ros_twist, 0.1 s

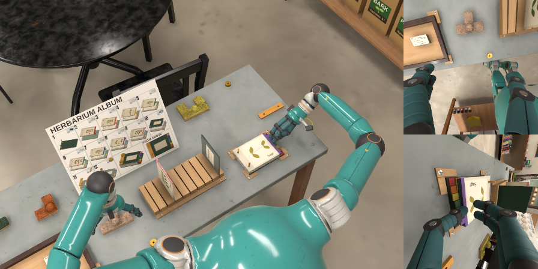R 497 -284 52, -21 79 -57, -14 56 82, 9, tips 0 -13 145, 12 13 147, -12 13 147. L 271 365 243, -1 1 -100, 0 -100 -1, 126, tips 0 75 145, 12 -74 147, -12 -74 147. Base. Camera -402 269 1620, 53 -15 -83, -32 -95 -3

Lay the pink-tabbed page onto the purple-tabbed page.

right_twist: {linear: {x: 0.000, y: 0.010, z: 0.155}, angular: {x: -0.56, y: -0.11, z: 0.00}}
right_gripper: {position: 0.009}
right_thumb: {thumb_x: 0.000, thumb_y: 0.000, thumb_z: 0.000}
right_index: {index_x: 0.000, index_y: 0.000, index_z: 0.000}
right_middle: {middle_x: 0.000, middle_y: 0.000, middle_z: 0.000}
left_twist: {linear: {x: 0.000, y: 0.000, z: 0.000}, angular: {x: 0.00, y: 0.00, z: 0.00}}
left_gripper: {position: 0.126}
left_thumb: {thumb_x: 0.000, thumb_y: 0.000, thumb_z: 0.000}
left_index: {index_x: 0.000, index_y: 0.000, index_z: 0.000}
left_middle: {middle_x: 0.000, middle_y: 0.000, middle_z: 0.000}
cmd_vel: {linear: {x: 0.000, y: 0.000}, angular: {z: 0.00}}
